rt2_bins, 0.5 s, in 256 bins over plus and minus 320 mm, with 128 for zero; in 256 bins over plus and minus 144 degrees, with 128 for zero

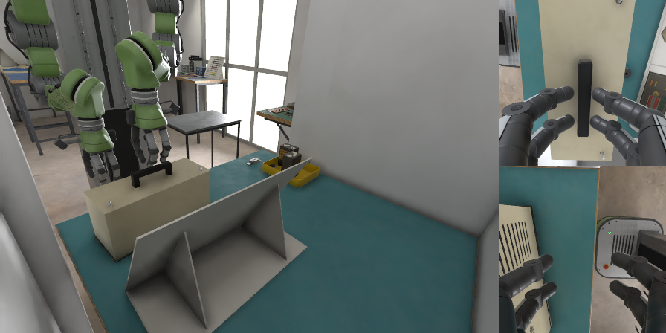R 327 -183 119, 0 0 -100, -100 -5 0, 64, tips 18 -40 146, 18 40 147, -18 40 147, -18 -40 147. L 478 -95 209, 0 0 -100, 100 6 0, 19, tips 18 17 146, 18 -18 146, -18 -17 146, -18 17 146. Base. Camera 1054 -349 494, -59 67 -45, 72 69 7

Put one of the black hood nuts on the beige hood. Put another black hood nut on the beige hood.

0 163 141 160 128 128 156 126 128 128 128 128 128 128 128 128 128 128 128 128 108 168 122 128 128 140 125 128 136 128 128 121 128 128 121 129 128 136 128 128 128 128
